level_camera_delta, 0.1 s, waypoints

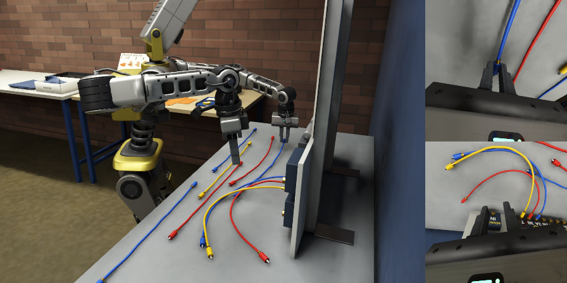R 55 361 796, 14 99 0, 1 0 100, 28. L 307 531 1349, 5 98 17, -95 0 30, 13. Base. Camera 569, -1 37 93, 100 1 0

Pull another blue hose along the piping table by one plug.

R500501500500501500500 L538501560499510500487 B500500500
